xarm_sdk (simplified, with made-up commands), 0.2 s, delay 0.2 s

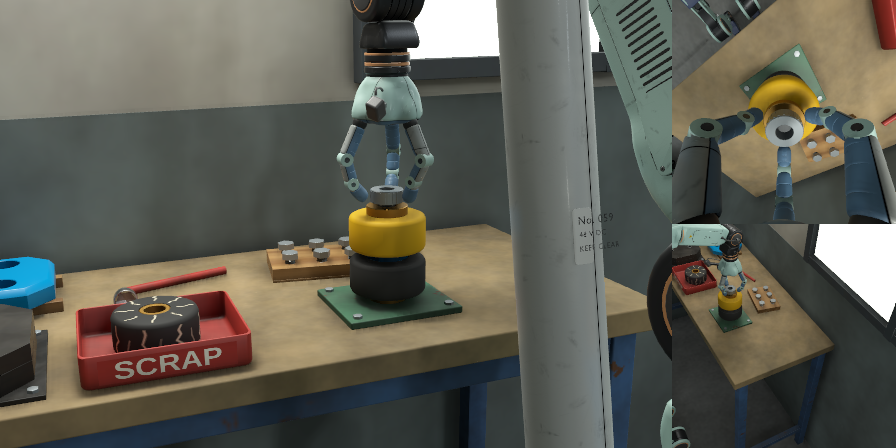R 472 86 165, -1 1 -100, 88 47 0, 55, tips 0 -36 147, 31 18 147, -30 18 146. Base. Camera -443 477 377, 91 -32 -25, -33 -94 -2
arm.set_servo_cartesian([472.0, 86.3, 164.5, -179.8, -0.6, 118.0])
arm.set_gripper_position(327)
arm.move_thumb(0.0, -35.5, 146.7)
arm.move_index(30.8, 17.6, 146.8)
arm.move_middle(-30.1, 17.7, 146.1)
base.move(0.0, 0.0, 0.0)

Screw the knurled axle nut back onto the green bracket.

arm.set_servo_cartesian([472.1, 86.4, 164.4, -180.2, -0.7, 168.0])
arm.set_gripper_position(328)
arm.move_index(30.7, 17.5, 146.9)
arm.move_middle(-30.3, 17.1, 146.2)
base.move(0.0, -0.1, 0.0)
